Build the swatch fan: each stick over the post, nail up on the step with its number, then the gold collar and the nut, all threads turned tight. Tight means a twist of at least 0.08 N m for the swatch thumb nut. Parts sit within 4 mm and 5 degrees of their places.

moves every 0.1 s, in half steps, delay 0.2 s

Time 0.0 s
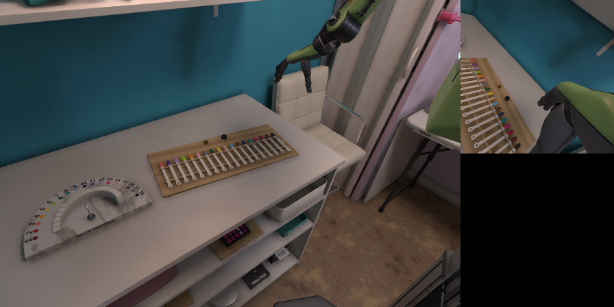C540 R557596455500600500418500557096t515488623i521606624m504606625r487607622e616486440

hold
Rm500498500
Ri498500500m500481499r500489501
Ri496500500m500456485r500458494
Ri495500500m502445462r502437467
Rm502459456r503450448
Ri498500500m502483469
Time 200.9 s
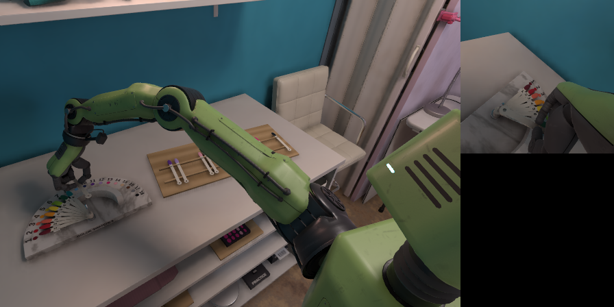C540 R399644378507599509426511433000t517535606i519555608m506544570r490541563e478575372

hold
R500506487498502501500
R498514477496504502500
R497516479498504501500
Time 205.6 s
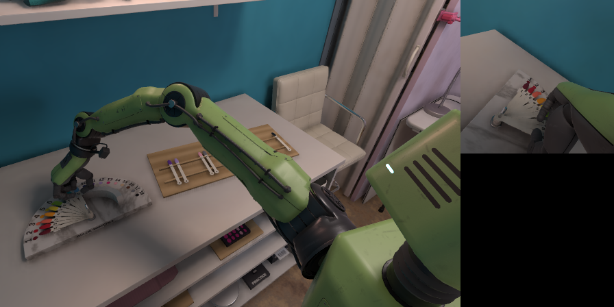C540 R399648377504600501417504444006t517532607i518562608m507544574r490540566e482575377

R521510585496518500500
R526512585496518502500
R526508585496518502500
R527508584498518501500
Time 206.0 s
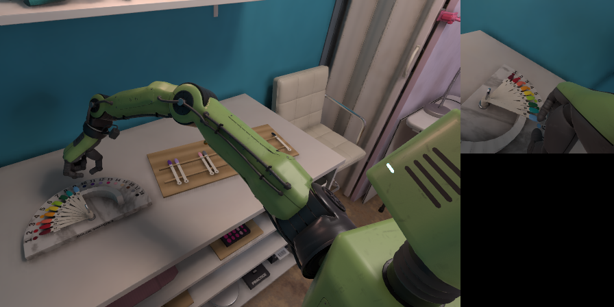C540 R402646394502600495411500454006t517532607i518562608m507544574r490540566e486580383

R522508565500516500500e513522518
R511504532
hold
hold
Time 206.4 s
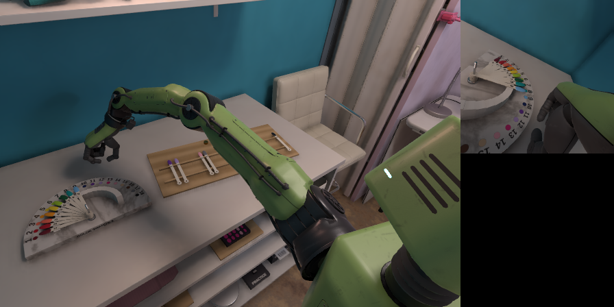C540 R407648408501600494407498465006t517532607i518562608m507544574r490540566e489585387

hold
hold
hold
B496500500
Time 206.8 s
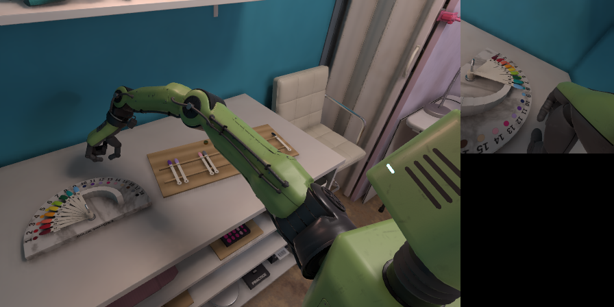C540 R407648409501600494406499465006t517532607i518562608m507544574r490540566e489585387

B488500500
B479500500
B471500500
B463500500
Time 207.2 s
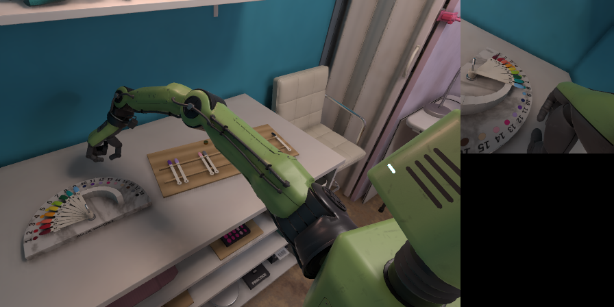C540 R409648410501600494406499465006t517532607i518562608m507544574r490540566e493585389

B456500501
B449500501
B444500501
B438500500
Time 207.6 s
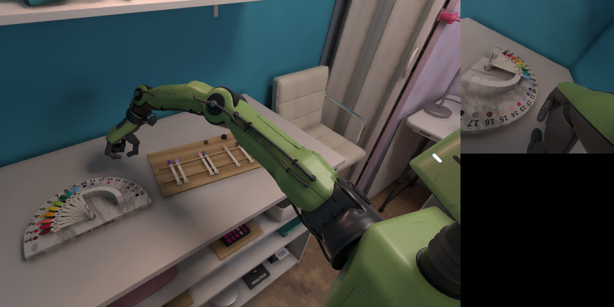C540 R425648415501600494406499465006t517532607i518562608m507544574r490540566e510585394

B435500500
B431500501
B429500501
B428500501
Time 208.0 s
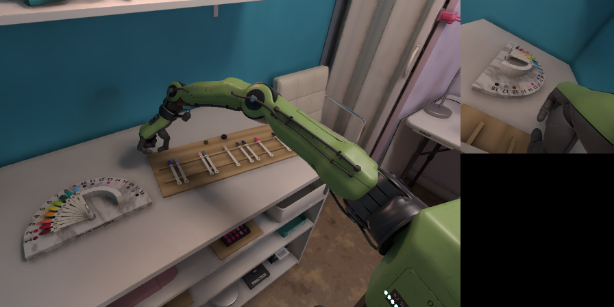C540 R451648423501600494406499465006t517532607i518562608m507544574r490540566e536585403

B428500501
B429500501
B431500500
B434500500
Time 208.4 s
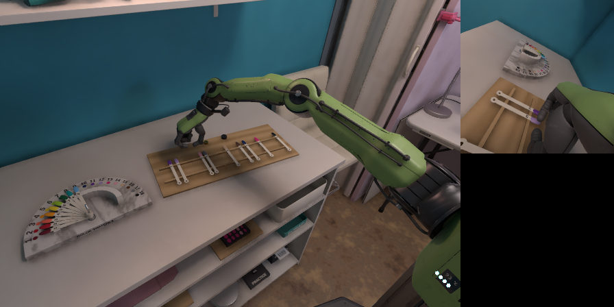C540 R479648433501600494406499465006t517532607i518562608m507544574r490540566e565585412

B438500501
B443500501
B449500500
B456500500
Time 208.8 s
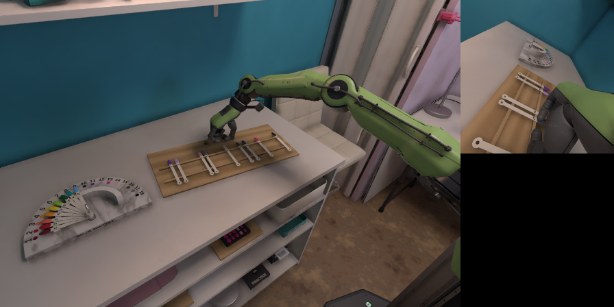C540 R505648441501600494406498465006t517532607i518562608m507544574r490540566e590585421

B463500500
B471500501
B479500500
B488500500
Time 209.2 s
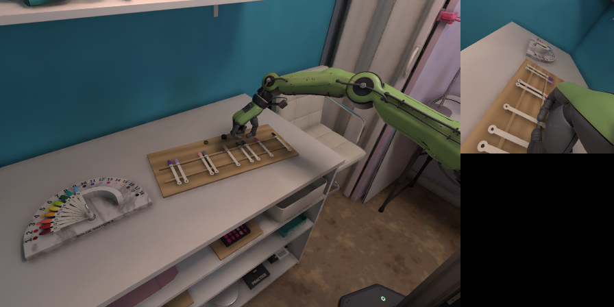C540 R521647446501600494406498465006t517532607i518562608m507544574r490540566e603585425

hold
hold
R499534503503506501500 B500500500
R503562505504512503500
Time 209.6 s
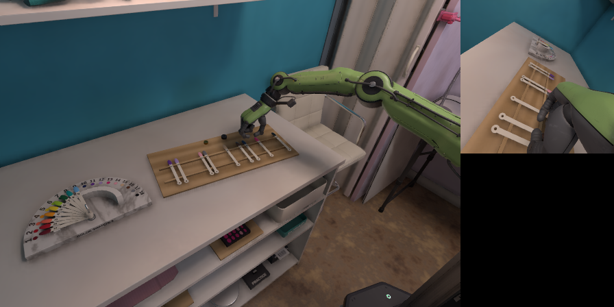C540 R527647448501600494406498465006t517532607i518562608m507544574r490540566e608585427

R504564505504512505500
R501548502506506504500
R499534498505504502500
R499524498503504501500
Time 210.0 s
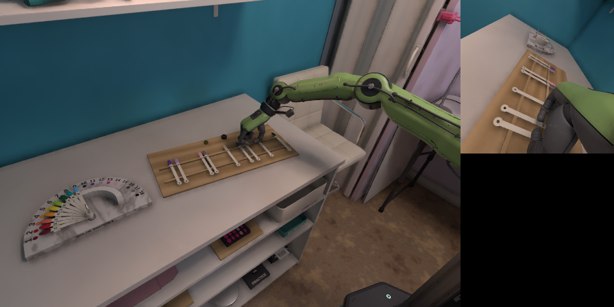C540 R527659449498600497404497471006t517532607i518562608m507544574r490540566e610587429

R500518500503506501500
R501512502
R500506500
hold
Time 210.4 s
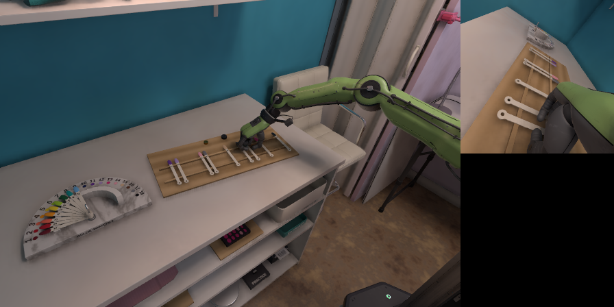C540 R526664449498600499403498474006t517532607i518562608m507544574r490540566e610588429

hold
hold
hold
hold
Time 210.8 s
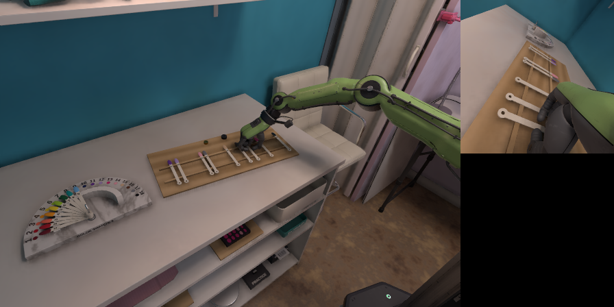C540 R526664449497600500403497474006t517532607i518562608m507544574r490540566e610589429

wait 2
Rt500504500i500496500
Ri500495500
Rt500504500
Ri500495500
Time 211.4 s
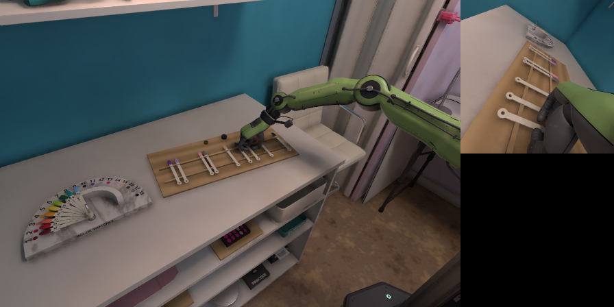C540 R526664449497600499403497474002t517535607i518559608m507544574r490540566e610589429

Ri500495500
Rt500498499i500498499
R502502499m500500498r500500499
Rt501501499i501498499r500500498
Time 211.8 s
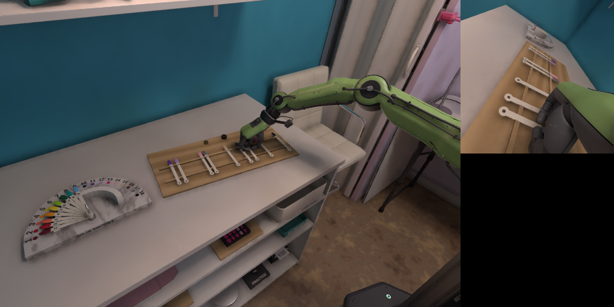C540 R526664449497600500403497474000t517535607i518556609m507544574r490540566e610589429

Rm500500497
R502502499500502500500i500498500r500501498
hold
R502498499499498498500
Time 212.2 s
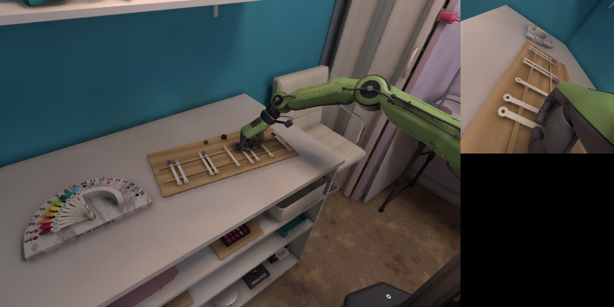C540 R527664449497600499403497475000t518535606i519556608m507544571r490540564e610588429

R500492500
R500484500497496499500
R500478500497496499500
R500472500497494499500
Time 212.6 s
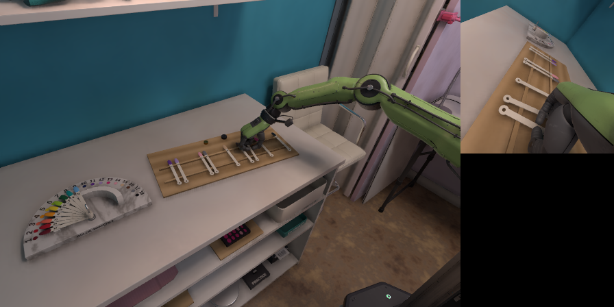C540 R527662449498600498404498473000t518535606i519555608m507544571r490541563e610588429

R499470498497494499500
R499480498
hold
R500498500
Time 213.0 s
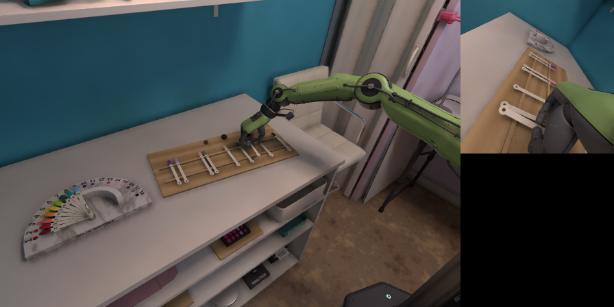C540 R527657449499600496405498470000t518535606i519555608m507544571r490541563e610587429

hold
R497498495500498500500
R484488468503490496500
R472474438504484494500
R464468422505480493500
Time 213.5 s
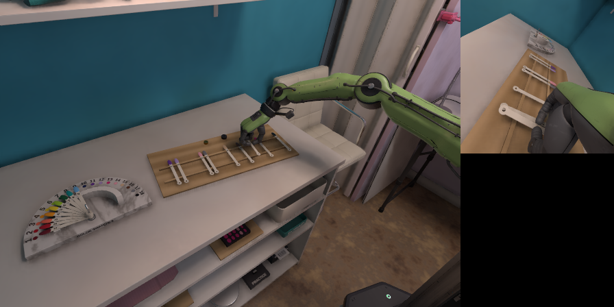C540 R526656447500600497406499467000t518535606i519555608m507544571r490541563e609586427

R468468420505480493500
R470468419505480493500
R473468420505480493500
R472468418508482494500
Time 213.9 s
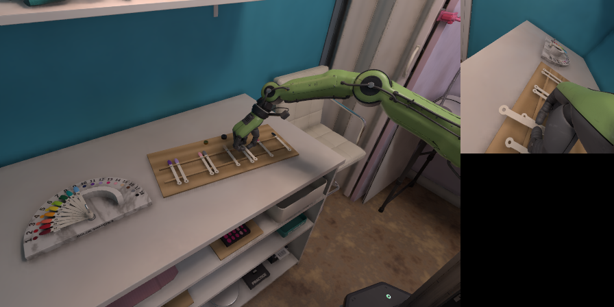C540 R519649430505600502411505454000t518535606i519555608m507544571r490541563e601579418

R476470423506484495500
R487480451503490496500
R497492484502496499500
hold
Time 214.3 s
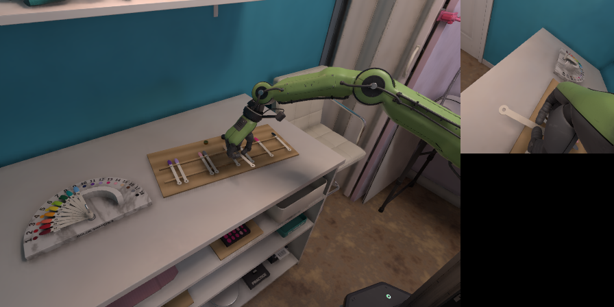C540 R515644415508599508417511445000t518535606i519555608m507544571r490541563e596575409

hold
hold
hold
B502500500
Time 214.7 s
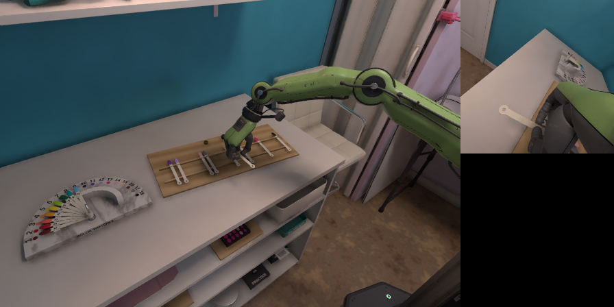C540 R515644415508599508418511445000t518535606i519555608m507544571r490541563e596575409

B508500500
B516500500
B526500499
B535500499
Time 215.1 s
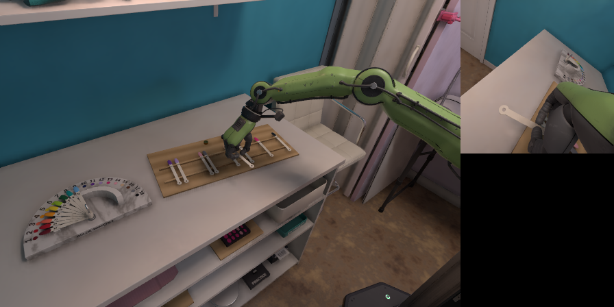C540 R513643415508599508417511445000t518535606i519555608m507544571r490541563e595575408

B542500499
B549500499
B555500499
B561500499
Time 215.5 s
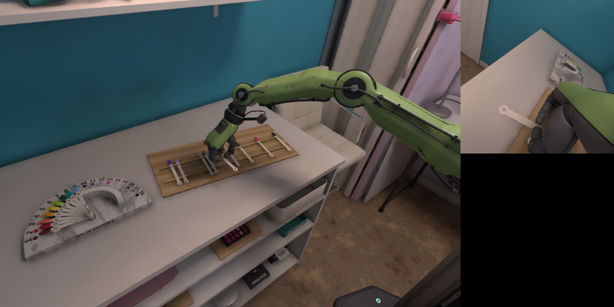C540 R496643409508599508417511445000t518535606i519555608m507544571r490541563e577575403

B565500499
B568500498
B571500498
B572500498
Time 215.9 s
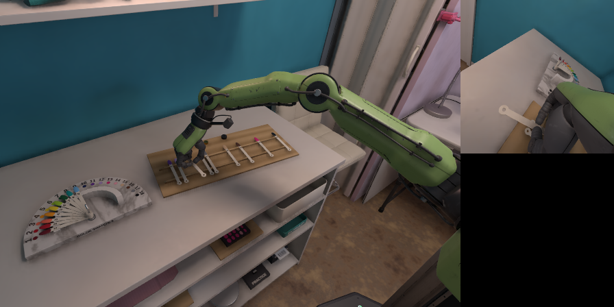C540 R470644401508599508417511445000t518535606i519555608m507544571r490541563e551575394

B572500498
B570500498
B568500499
B564500499
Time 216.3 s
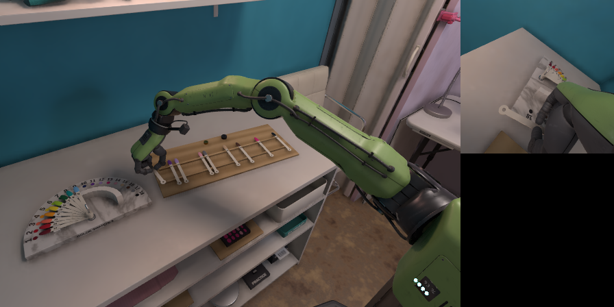C540 R441644393508599508417511445000t518535606i519555608m507544571r490541563e523575385

B560500499
B554500499
B548500499
B541500499
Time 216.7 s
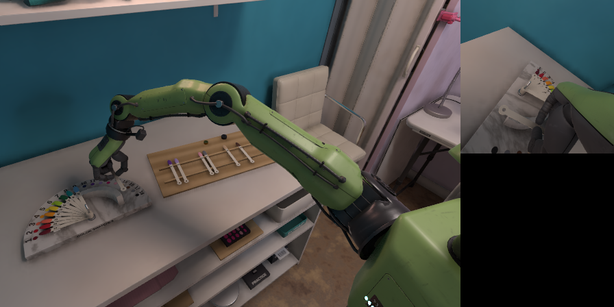C540 R417644385509599508417511446000t518535606i519555608m507544571r490541563e498575377

B533500499
B524500499
B515500500
B507500500
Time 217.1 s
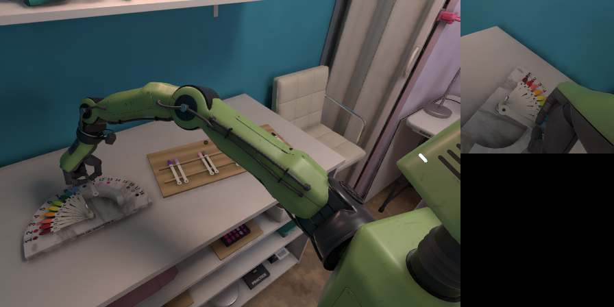C540 R403644381509599508417511446000t518535606i519555608m507544571r490541563e485575373

hold
hold
hold
hold
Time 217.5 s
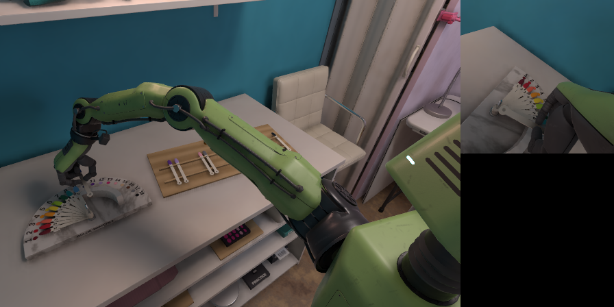C540 R402643381508599508417511446000t518535606i519555608m507544571r490541563e483575373

R496508482499502498500
R492516466499506498500
R491516473
R495510489502504499500
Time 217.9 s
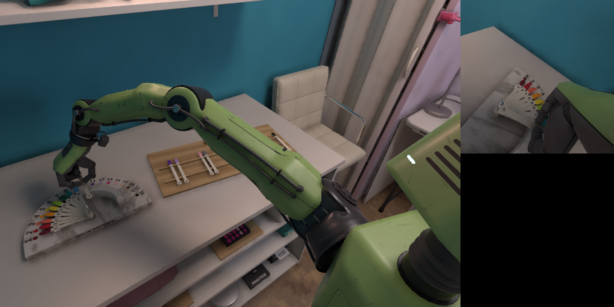C540 R401645377509599507416512448000t518535606i519555608m507544571r490541563e482574371

R497504499
R500502500
hold
hold
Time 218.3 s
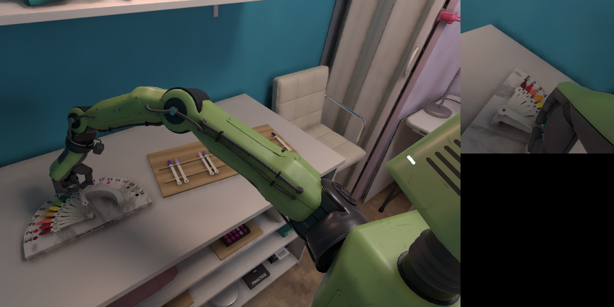C540 R400647376510599508415512449000t518535606i519555608m507544571r490541563e481574370

hold
hold
hold
R501500502
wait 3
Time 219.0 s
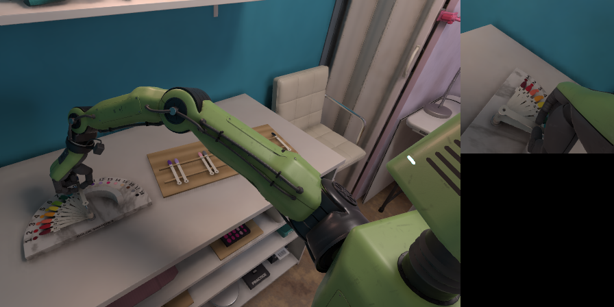C540 R400647376510599508415512449000t518535606i519555608m507544571r490541563e482574370

R499502498
R498504496
R498506496500502500500
R499506498
R499506498
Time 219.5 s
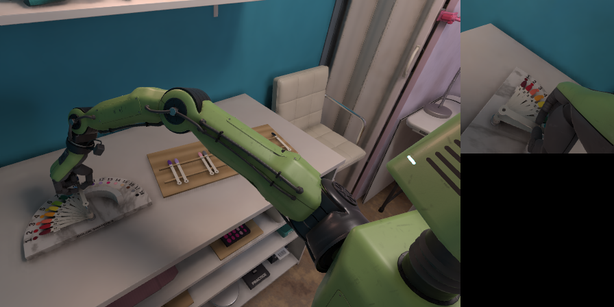C540 R400648376510599508414512450000t518535606i519555608m507544571r490541563e481574370

R500506500
R500506500500502500500
R500508500
hold
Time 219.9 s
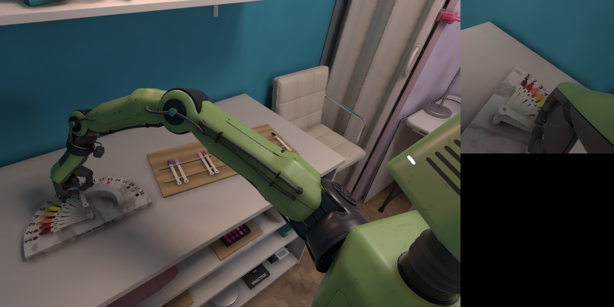C540 R400649376510599508414512450000t518535606i519555608m507544571r490541563e481575370

hold
hold
hold
hold
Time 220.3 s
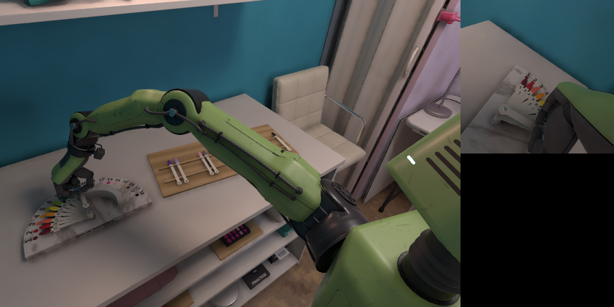C540 R400650376510599508414513451000t518535606i519555608m507544571r490541563e481575370

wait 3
R500508500499504503500
R503516501497508504500
R506520504495510504500
R504520505497508504500
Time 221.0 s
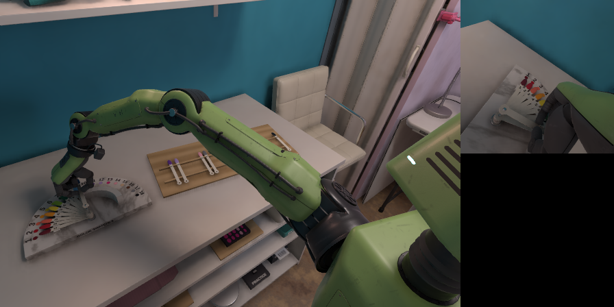C540 R400651376509599507413511453000t518535606i519555608m507544571r490541563e482575371

R504518503497508504500
R503514501499508503500
R502508499
hold
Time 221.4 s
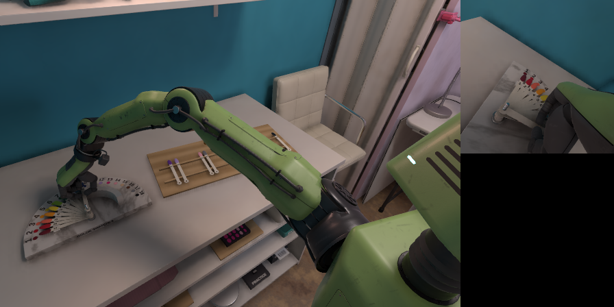C540 R401655376507600504410508458000t518535606i519555608m507544571r490541563e483576373

R500500500500500500500
hold
Rt499501499
Rt500501500
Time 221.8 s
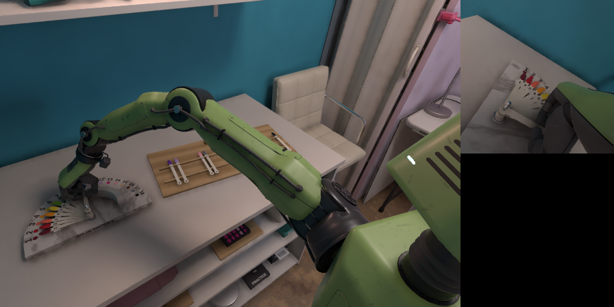C540 R401656377506600504409507459000t518535606i519555608m507544571r490541563e483576374

Rt500499500i500501500
Rt501497500i500502500
Rt500496500i499504500
Ri499506500m500500501r500500501
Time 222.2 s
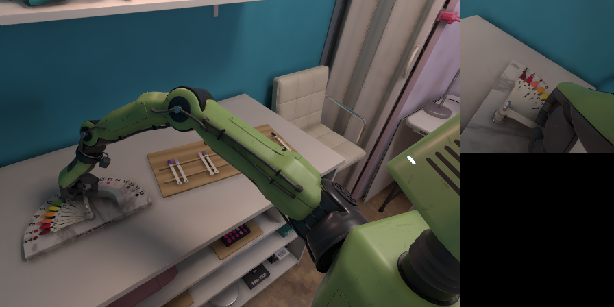C540 R401656377506600504409508459000t518534606i519555608m507544571r490541563e483576374

Rt499499500m500500502r500499502
hold
Rt500501500m500500502r500499502
Rm500500502
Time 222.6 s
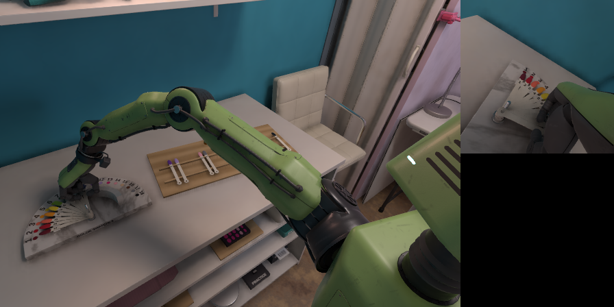C540 R401656377506600504409508459006t517531606i518562608m507543572r490540565e483576374

Rr500500501
R499494498
R499488498498498501500
R500474500497496499500
R502462504496494500500
